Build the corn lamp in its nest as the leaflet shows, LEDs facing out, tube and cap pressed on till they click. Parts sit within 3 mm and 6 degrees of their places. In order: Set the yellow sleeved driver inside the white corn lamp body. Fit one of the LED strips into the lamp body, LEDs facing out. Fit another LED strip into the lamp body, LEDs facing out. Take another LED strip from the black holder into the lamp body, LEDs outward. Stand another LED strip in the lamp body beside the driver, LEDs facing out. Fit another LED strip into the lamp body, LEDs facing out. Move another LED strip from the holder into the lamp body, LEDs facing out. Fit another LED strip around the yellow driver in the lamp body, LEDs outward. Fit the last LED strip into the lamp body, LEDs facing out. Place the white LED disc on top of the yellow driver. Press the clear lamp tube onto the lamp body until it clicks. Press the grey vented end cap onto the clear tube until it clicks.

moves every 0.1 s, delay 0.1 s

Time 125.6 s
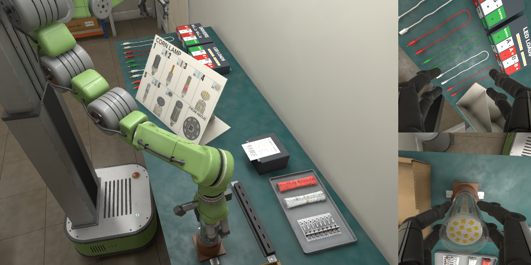C545 R505682348500600500463500593038t519473646i518527645m482526646r482473646e445623395 L447651595509599495597490479080t518548647i518452647m482452647r482548647e399615539

R497512500
R497515500
R497517501
R497518501
hold
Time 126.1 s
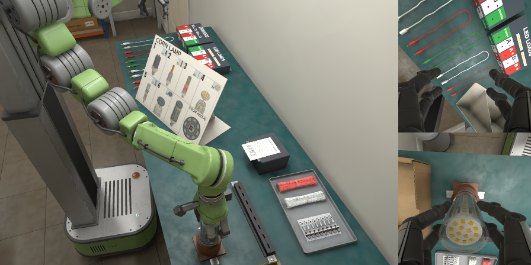C545 R505682348501600499463501593038t519473646i518527645m482526645r482473646e445623395 L447651595509599495597490479080t518548647i518452647m482452647r482548647e399615539

hold
hold
R497520501
R497522501
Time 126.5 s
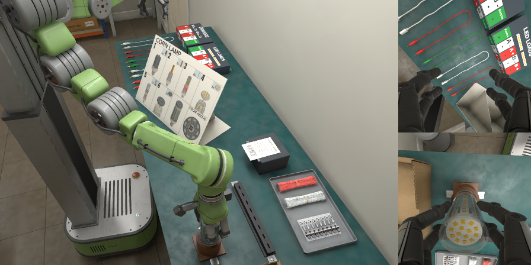C545 R505683348501600499463501593038t519473646i518527645m482526645r482473646e445623394 L447651595509599495597490479080t518548647i518452647m482452647r482548647e399615539

R497524501
R497526501
hold
R497526501
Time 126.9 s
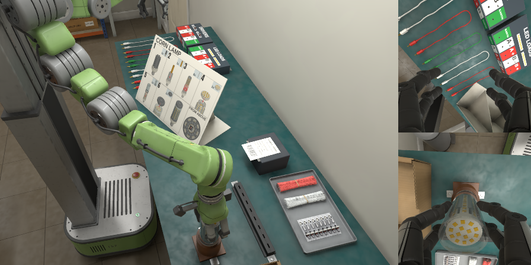C545 R505683348501600499463502593038t519473646i518527644m482526645r482473646e445623394 L447651595509599495597490479080t518548647i518452647m482452647r482548647e399615539

hold
hold
R497527501
R497529501
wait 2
